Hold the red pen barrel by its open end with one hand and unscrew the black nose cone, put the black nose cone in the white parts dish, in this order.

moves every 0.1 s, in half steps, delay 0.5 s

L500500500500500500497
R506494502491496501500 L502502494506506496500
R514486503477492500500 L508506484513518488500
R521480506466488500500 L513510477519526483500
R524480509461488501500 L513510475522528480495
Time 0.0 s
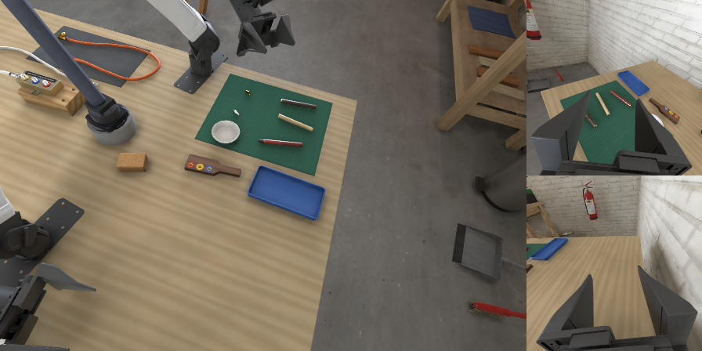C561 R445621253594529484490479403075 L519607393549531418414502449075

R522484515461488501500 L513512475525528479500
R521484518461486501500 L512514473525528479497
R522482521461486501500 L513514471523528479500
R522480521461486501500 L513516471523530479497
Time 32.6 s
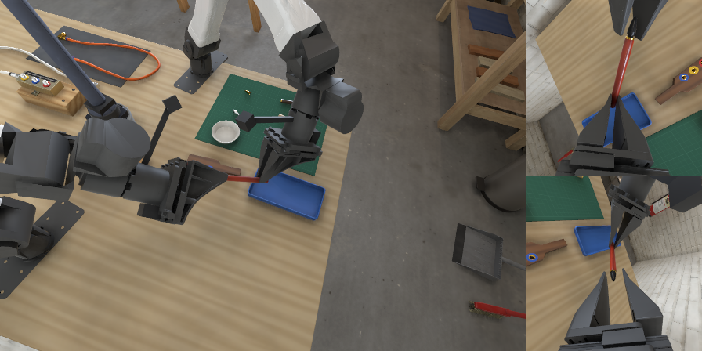C561 R493612310584555503553420472027 L508624311479580444456544578010

hold
hold
R502498501488494498500
R501498498470484493500
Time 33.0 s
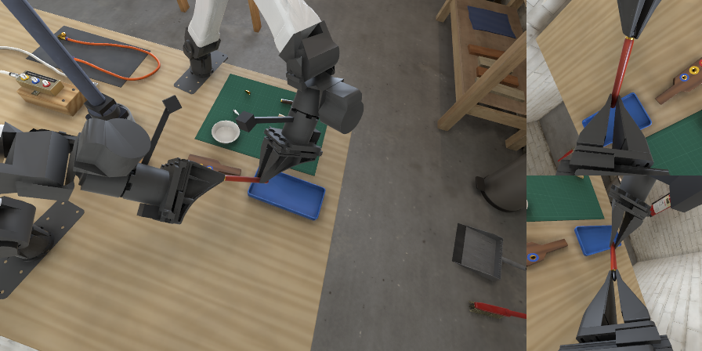C561 R493612310584555503554420472008 L509624311479580444455544578010

R499498497442466485500
R497498501417452478500
R497498501403444473500
R497496501401442472500
R497496503401442472500
R499496504401442472500
R499496504400442472500
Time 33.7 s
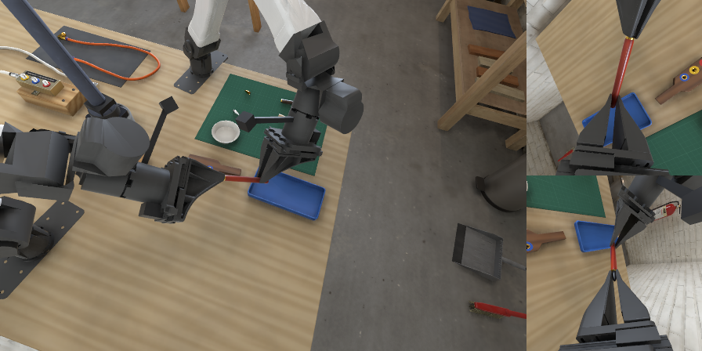C561 R493613309586552502552415494008 L509624311479580444456544578010

R498496506400440472500
R498496506401440472500
R497494508401440474500
R497494508401442474500
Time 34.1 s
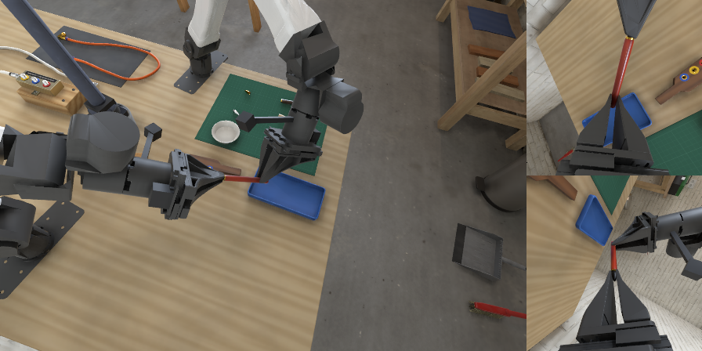C561 R493612309592538507525429565008 L509624311479580444456544578010

R497496508399440474500
R497496509401440474500
R495496509401440474500
R495496509400442476500
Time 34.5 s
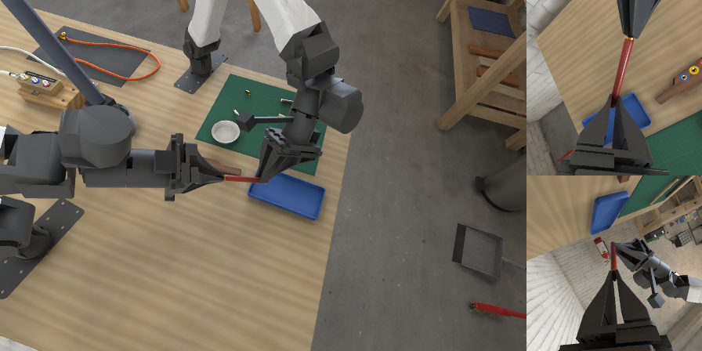C561 R493612309594530518488479597008 L509624311479580444456544578010

R495496507398440475500
R497498508398440475500
R498500506403442475500
R499502504420452481500
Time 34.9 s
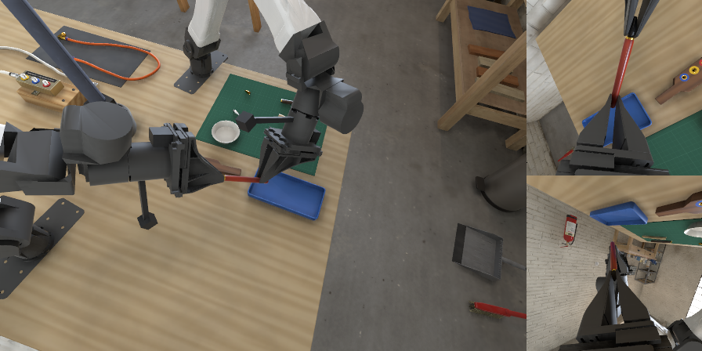C561 R493611310588532535452555568008 L509624311479580444456544578010

R499504502443466488519
R497504503480486497500
R497502501517508506500
R496500499554530516500
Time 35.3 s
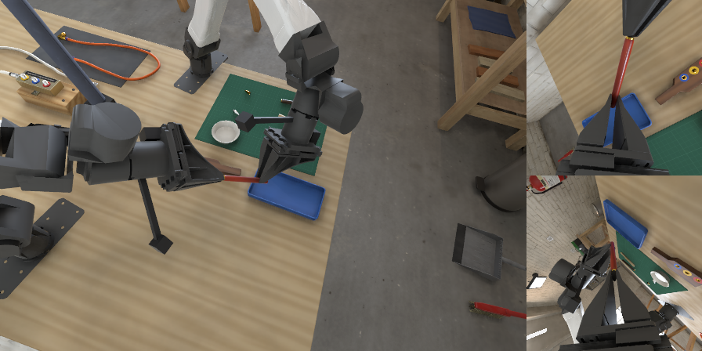C561 R493611310579545541453588495008 L508624311479580444456544578010

R499496496583546522500
R498494495597554525500
R497496497602556525500
R498498495602558525500
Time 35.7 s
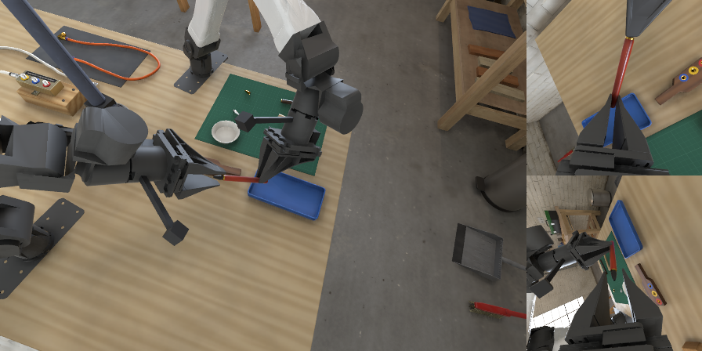C561 R493611310575553540468581452027 L508624311479580444456543578010

R498500493601558526500
R498500493601558526500
R499500496600558524500
R499498496600558524500
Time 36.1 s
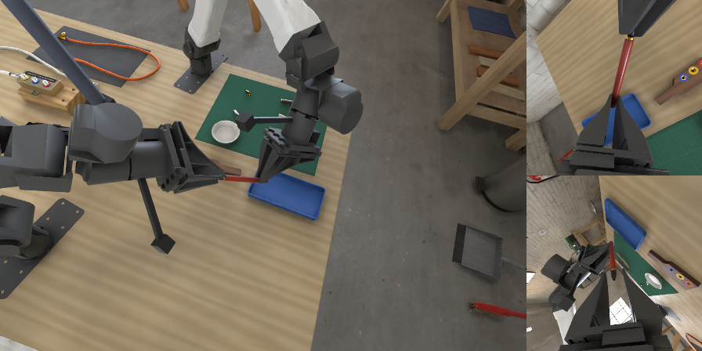C561 R493611310580544542450586505027 L508624311479580444456543578010

R499496496600558524500
R502494494599558526500
R502492494600560524500
R504492495599560526500
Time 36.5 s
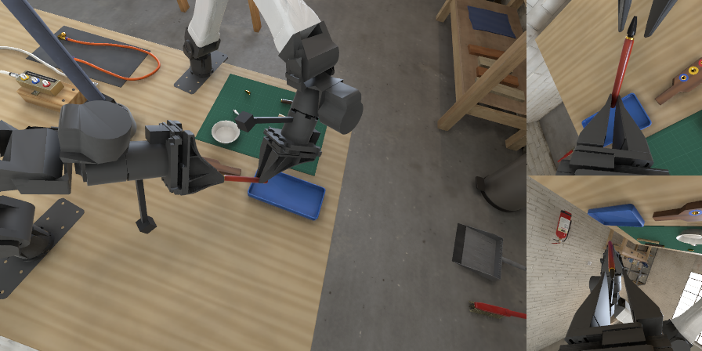C561 R492611309588533535453547575027 L508624311479580444456543578010

R503490497600560524500
R505490498598558523500
R505492498597558525500
R505494498597560525500
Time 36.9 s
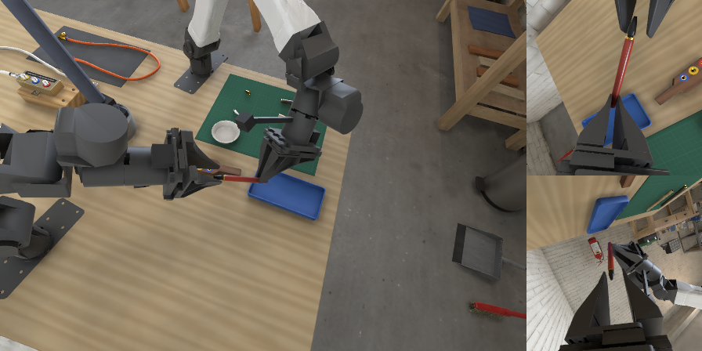C561 R492611309593531520487478597027 L508624311479580444456543578010

R504498499594558524500
R503502499575546521500
R502502501554532516500
R503498503531518509500
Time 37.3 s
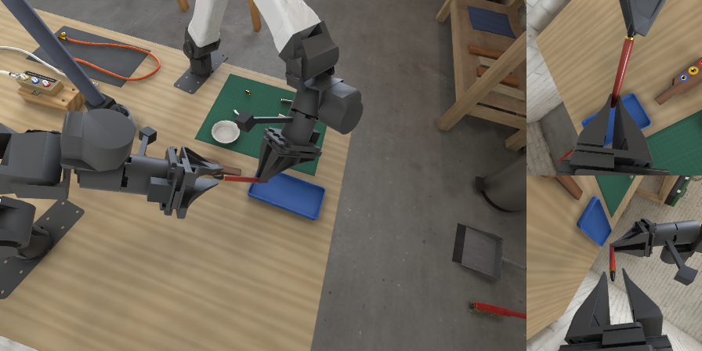C561 R492612310591540506529424558027 L508624311479580444456543578010

R504496501516510504500
hold
hold
R501498504502500501500
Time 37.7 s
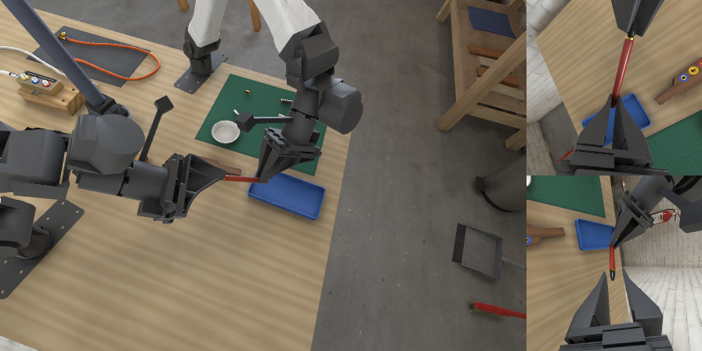C561 R492611310586551503551414495027 L508624311479580444456543578010

R501498504502500501473
hold
hold
hold
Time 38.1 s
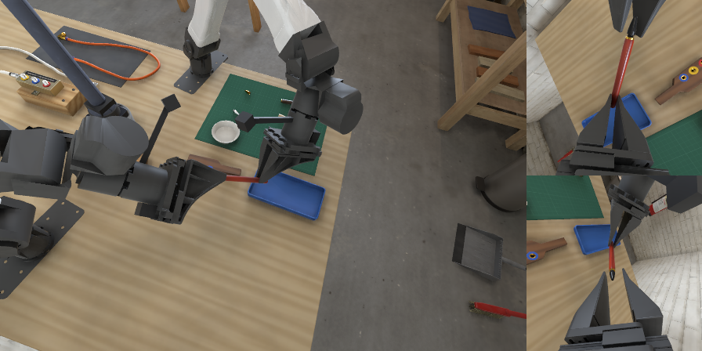C561 R492612310583555502554420473027 L508624311479580444456543578010

hold
hold
R500496500489492496500
R499498497471482492500
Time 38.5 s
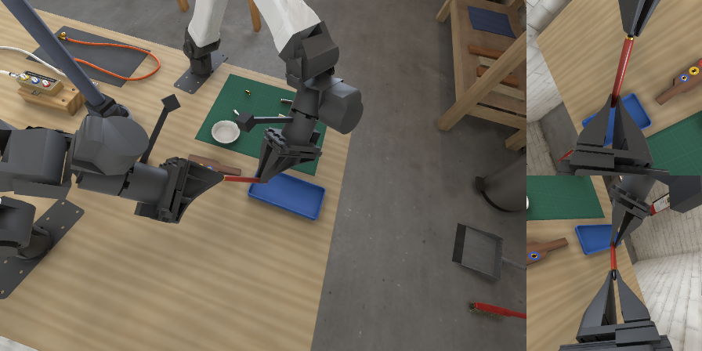C561 R492612310583556503554421472008 L508624311479580444455544578010

R498496499442466483500
R497494501419452477500
R498492499405444474500
R498492499403442473500
R499492502402442471500
R499492504402442471500
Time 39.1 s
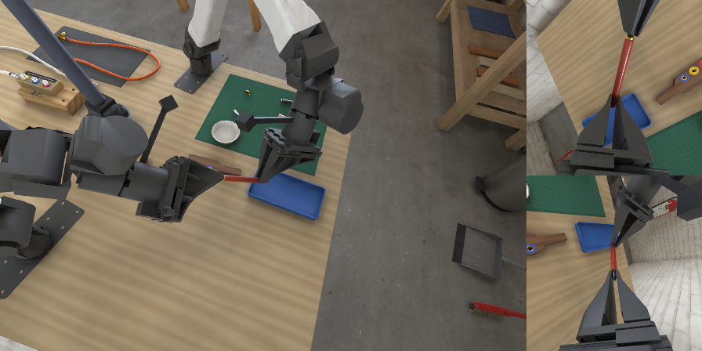C561 R492612309585553502553416488008 L508624311479580444455544578010

R498492506402442471500
R498492506402440471500
R498492506401440472500
R497492508401440472500
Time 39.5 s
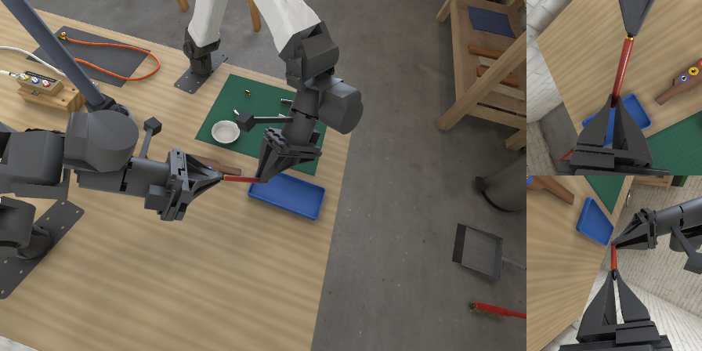C561 R492612309591540505530425558008 L508624311479580443455544578010

R497492508401440472500
R497492508401440472500
R497492509401440472500
R495492509401440474500
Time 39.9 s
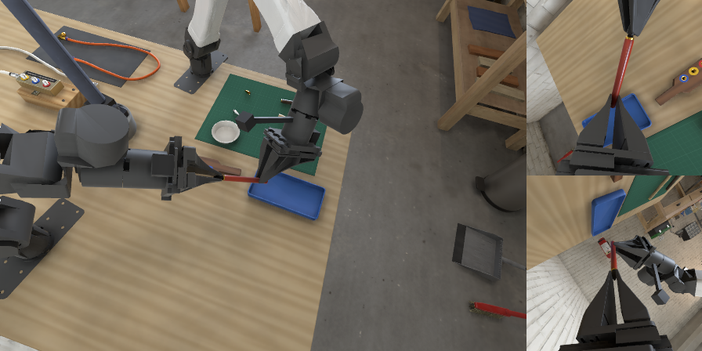C561 R492611309594530518488479597008 L508624311479580443455544578010

R497494509401440474500
R497494509401440474500
R497496508401440474500
R498500506403442475500
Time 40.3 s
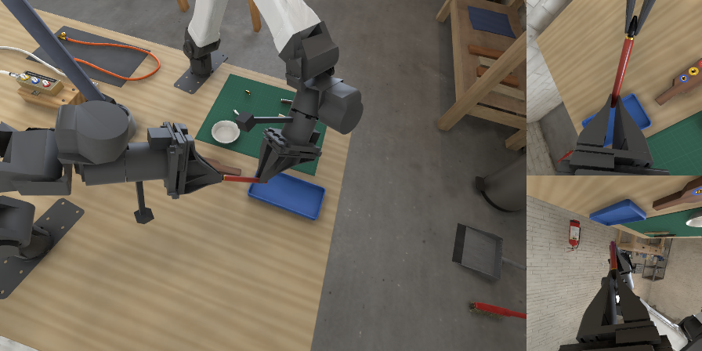C561 R492610309589532533455548575008 L508624311479580443455544578010

R501502504418452479500
R501502504441466487519
R499504504480486497500
R498504499517508506500
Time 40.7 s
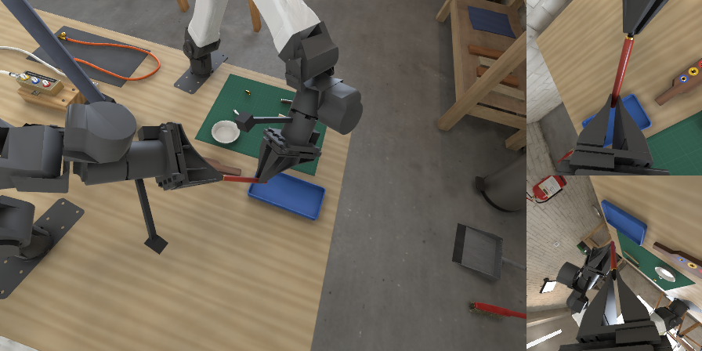C561 R492610310580543542451587506008 L508624311479580443455544578010

R500502500554530516500
R501500498583546522500
R499500496597554527500
R498502495600556528500
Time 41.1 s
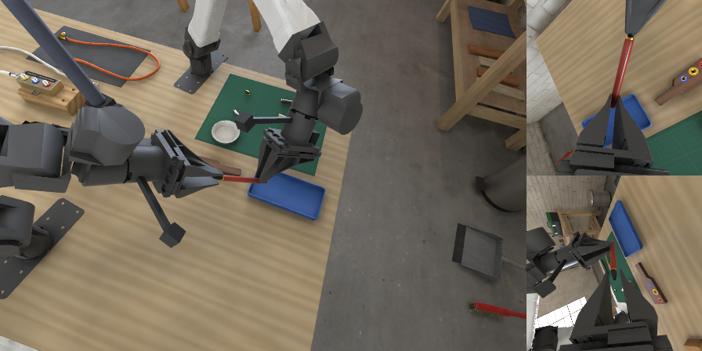C561 R492611310575553540468581452026 L508624311479580444456544578010

R498500495601558526500
R498500493602558525500
R499498496602558525500
R499498496600558524500
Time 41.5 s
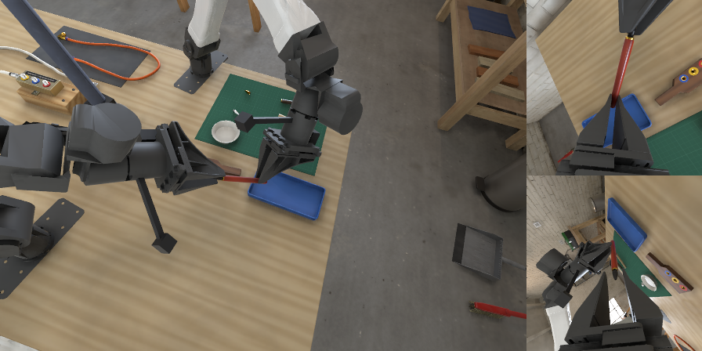C561 R492610310579545542452588496027 L508624311479580444456544578010

R499498496599558526500
R500498494599558526500
R502496494599560526500
R501494496600560524500
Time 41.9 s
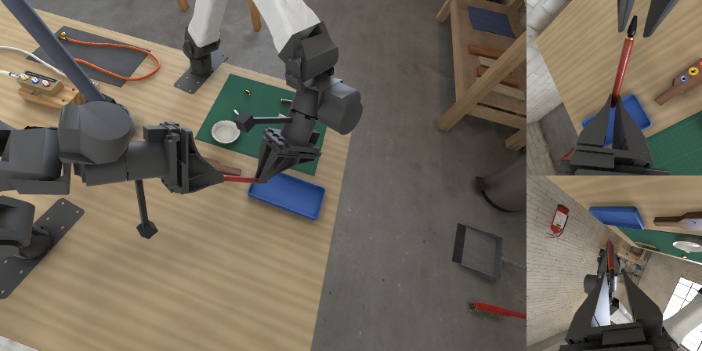C561 R492611309587533536451554568027 L508624311479580444456544578010

R503492497599560526500
R503492497599560526500
R503492497597558525500
R503496497597558525500
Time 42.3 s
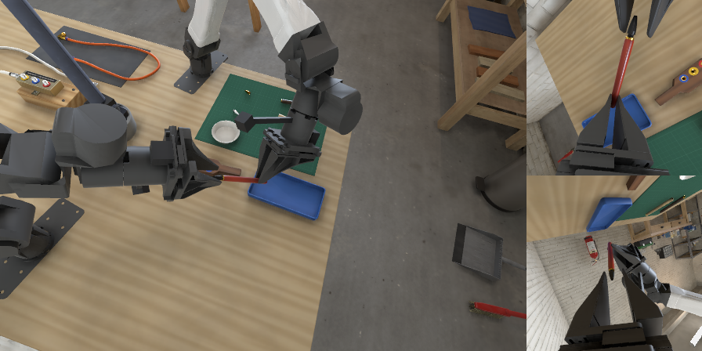C561 R492611309593530522481487597027 L508624311479580444456544578010

R505498498597560525500
R505500498594558524500
R505500498575546521500
R505500498554534516500
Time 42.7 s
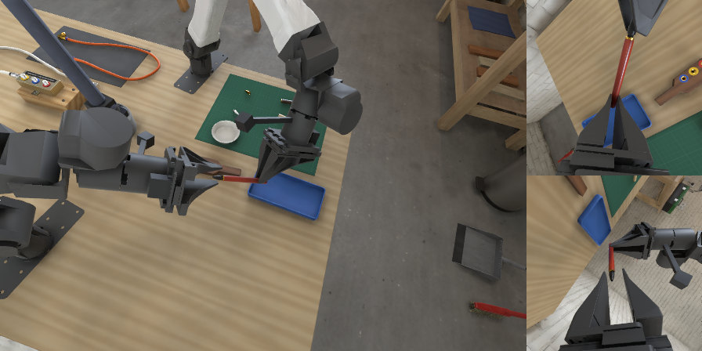C561 R492611309592539508525428565027 L508624311479580444456544578010

R504498501531520509500
R502498501516510504500
hold
hold
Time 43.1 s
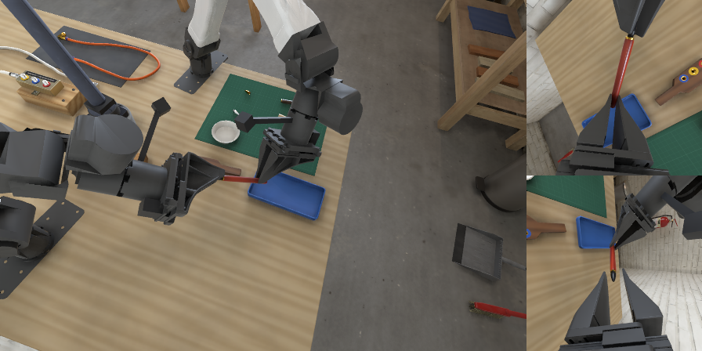C561 R492612310586551503551414495027 L508624311479580444456544578010

hold
R502498501502500501473
hold
hold
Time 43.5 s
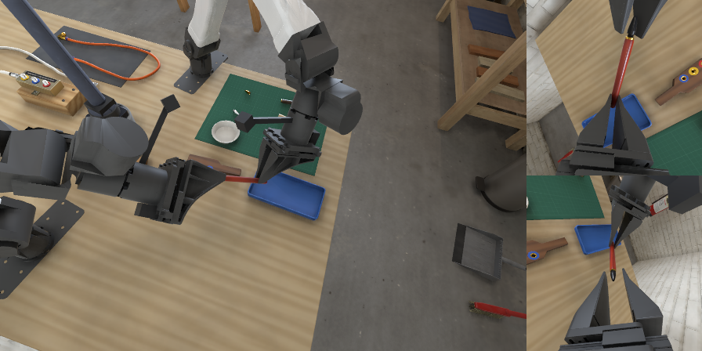C561 R492612310583555503554420472027 L508624311479580444456544578010

hold
hold
hold
R501496498487494495500
R498496495471484492500
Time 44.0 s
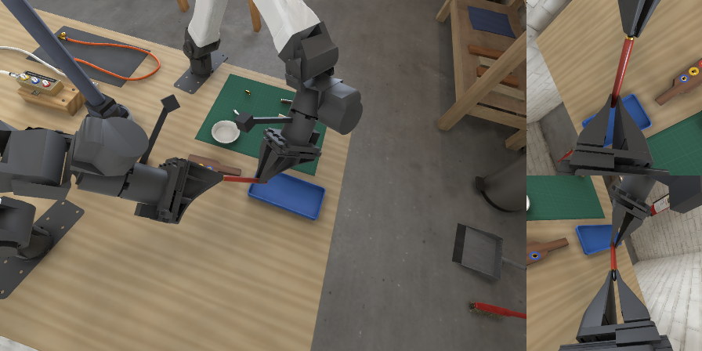C561 R492612310583556503554421472008 L508624311479580444455544578010

R496496492442468483500
R495494496419452477500
R494492498406444472500
R496490499400442470500
R496490499402442471500
R496488499402444471500
R496488501400442470500
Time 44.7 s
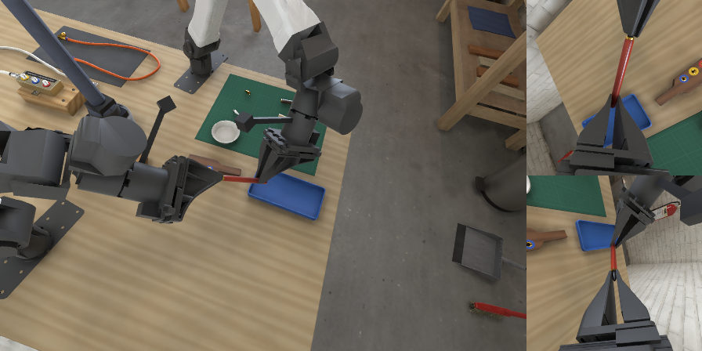C561 R492612309585552502552415495008 L508624311479580443455544578010

R496488501400442470500
R495488502402442471500
R494488504402442471500
R494490504400440470500
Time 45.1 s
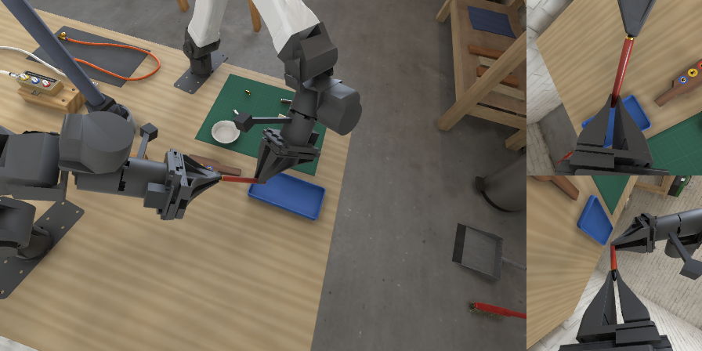C561 R491612309592538507525429566008 L508624311478580443456543578010

R496494505408444473500
R496498505440462482500
R496502505472482494500
R494502504
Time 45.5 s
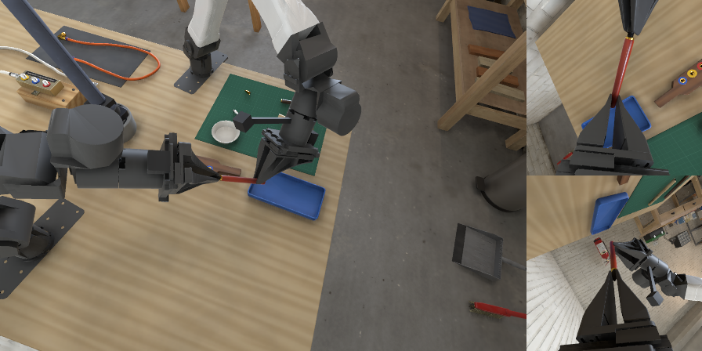C561 R491611308593531519487479597008 L507624311478579443456543578010

hold
R495498509 L512510509502500494500
R484498532502500507500 L531516531507506486500
R472502560502500518500 L549522558511514476500
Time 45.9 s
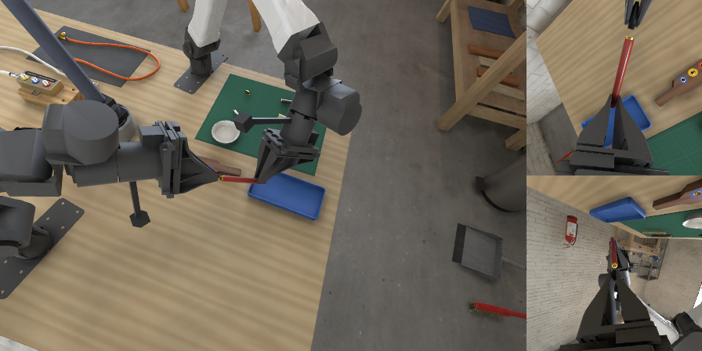C561 R491609309589530535455546576008 L508624311479580444455543578010

R477506581502502529500 L554524573515518471500
R494510592503504533500 L550520574514520469500
R505520596503504537500 L549516571512520468500
R508530599504504542500 L552516572512520468500
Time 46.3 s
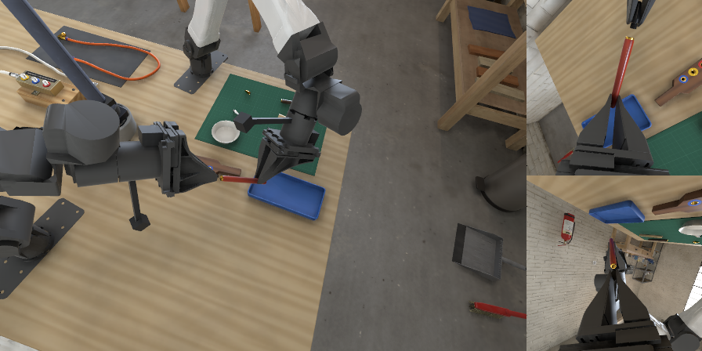C561 R490609309588531535453549574008 L508624311479580444456544578010

R509536597504504542500 L552520574514518469500
R509542597502504541500 L545524574514518469500
R511550593502504541500 L542530577514518469500
R511558587502504541500 L541536575511518470500
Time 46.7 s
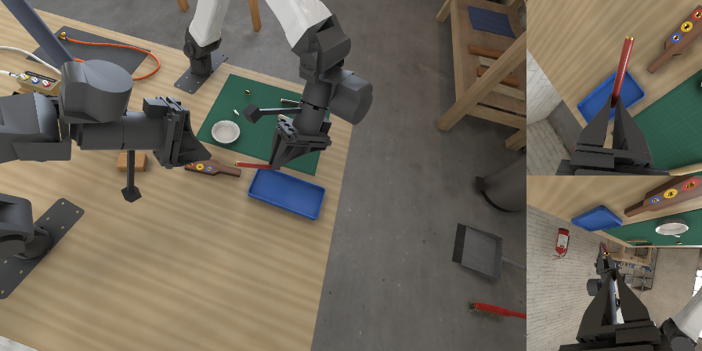C561 R486611323582545535446539575008 L517630324487588453472542586010

R506564570501504539500 L535548562508512479500
R502564552500502534500 L525556548
R499546532500502523500 L517548530
R498524518502500513500 L511538517
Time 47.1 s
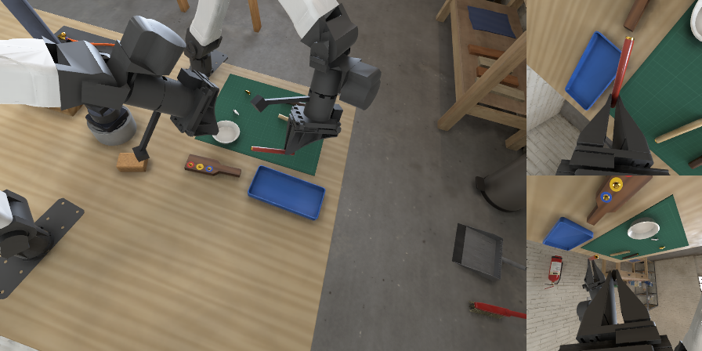C561 R488618342567565536439520577008 L527634338500593462493538592010

L503528510
R499504508 L497524509
L495520507
hold
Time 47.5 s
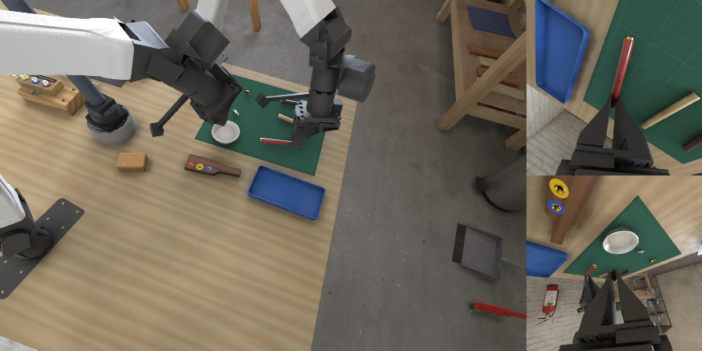C561 R490627355552578535438506578008 L533643349509594467505532594010

hold
R504532512
R510560521
R509574522
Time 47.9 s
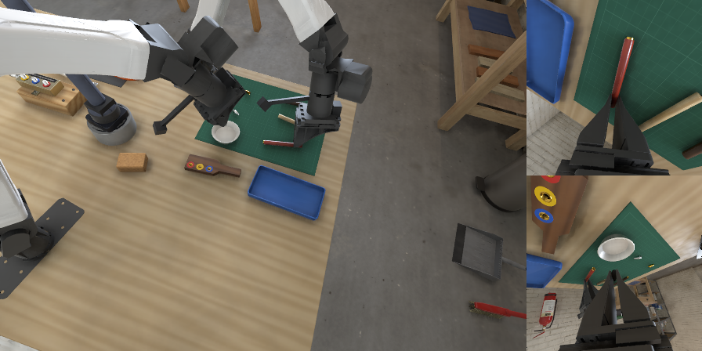C561 R490631358546581535438501578008 L535648351512593466506533594010

R500568517
R496556511
R493546506
R493534502
hold
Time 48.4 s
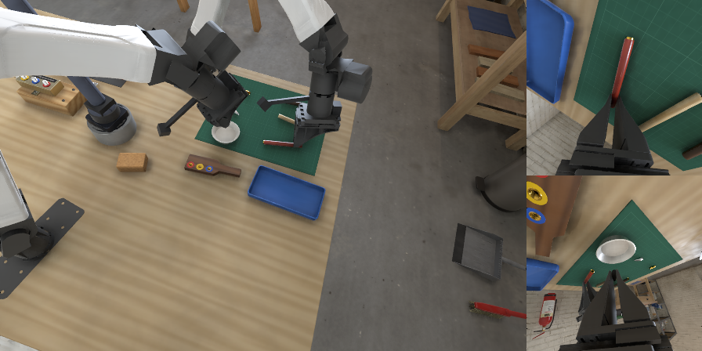C561 R492636360546581536438501579008 L535648351512593466506533594010

hold
hold
R491522497496500505510 L498516506501500503512
R491522497496500505509
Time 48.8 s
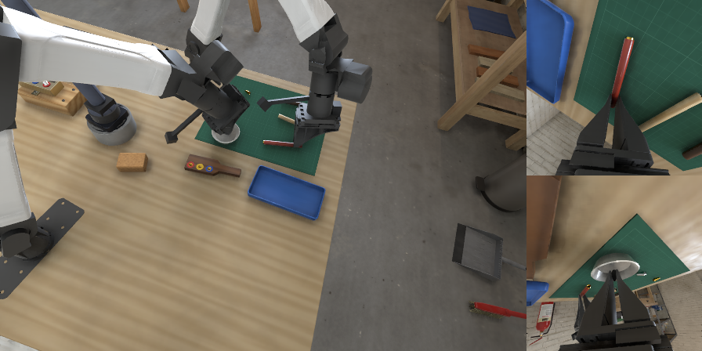C561 R492645362546581536438500578008 L535648351512593466506533594010

L496518511506500502500
L497520514
R492498497 L497500514
R492456497 L496462516
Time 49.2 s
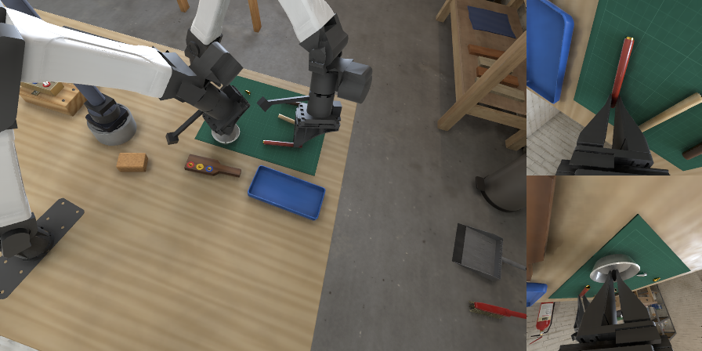C561 R493645362547580537438500578008 L535648351512593466506533594010

R486426493499500504517 L491434520506500500514
R476416485 L487418523
R468420478503500497527 L481422529498500493526
R463428474 L472434535
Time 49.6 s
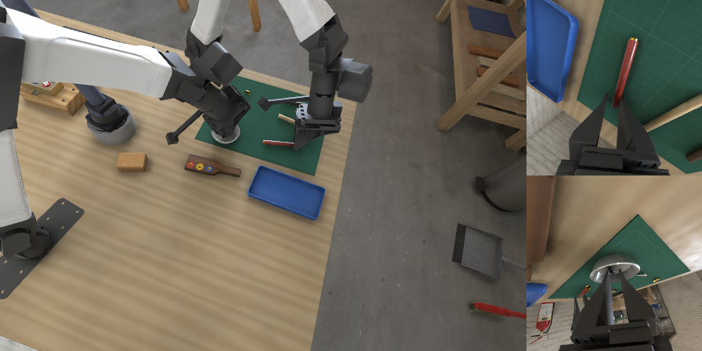C561 R493645362547581537438500578017 L535647350511593464506535593022

R464450476 L473456533
R474478484 L481482523
hold
hold
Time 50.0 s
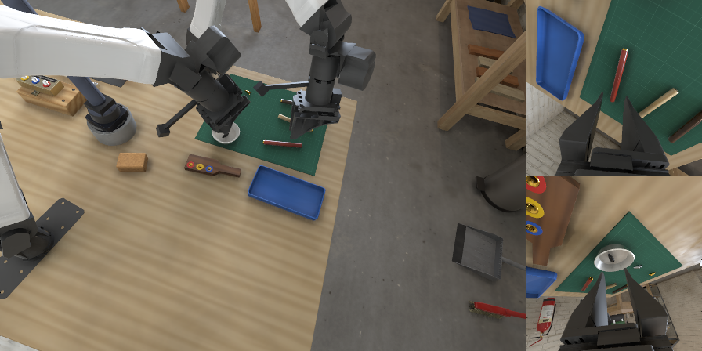C561 R490637360543583534438500578034 L532639354508594468505532595036

R491502497
hold
hold
hold
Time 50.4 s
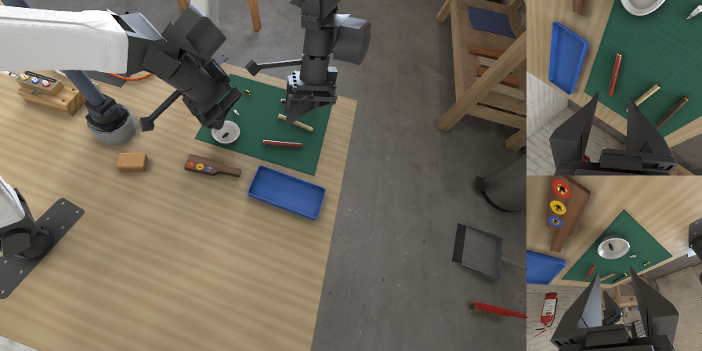C561 R485626356546581536438500578051 L527630358511593466506533594050

hold
hold
hold
hold
hold
